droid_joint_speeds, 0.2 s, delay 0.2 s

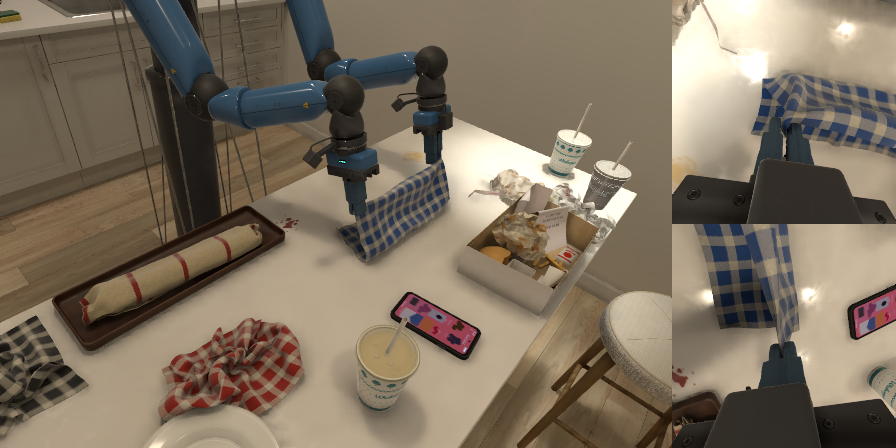R joints -17 27 85 -5 -95 -73, 629 -64 1035, 30 0 -95, 95 -1 30, 3. L joints 3 22 93 1 -97 -3, 620 238 1035, 30 -1 -95, 0 -100 1, 9. Torso joints 809. Base. Camera 1043 -650 1560, -49 61 -63, 73 67 9

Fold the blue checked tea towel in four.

[-0.01, -0.07, -0.03, 0.05, -0.08, 0.02, 0.96, 0.01, -0.06, -0.04, 0.00, -0.09, 0.00, 0.92, 0.000, 0.000, 0.000, 0.00]
